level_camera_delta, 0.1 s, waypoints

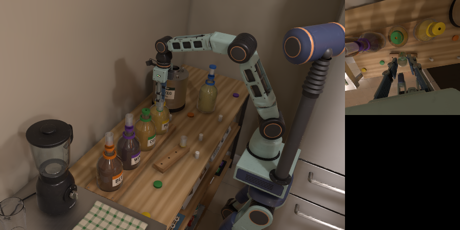R 27 901 1438, 0 100 0, 36 0 93, 34. Base. Camera 1219, 5 56 82, 100 -9 0

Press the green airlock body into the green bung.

R464472509500497500492 B500500500
